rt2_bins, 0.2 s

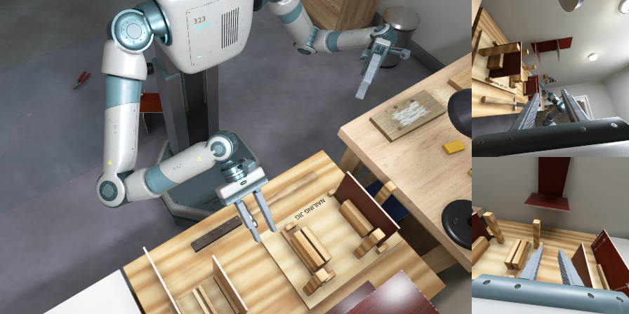R 659 -176 1035, 82 1 -58, 1 -100 0, 40. L 464 323 1129, 53 -85 0, 0 0 100, 57. Base. Camera 897 -455 1987, -43 31 -85, 54 84 3

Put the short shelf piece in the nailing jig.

0 126 91 123 128 128 128 175 128 128 128 128 128 128 142 128 128 128
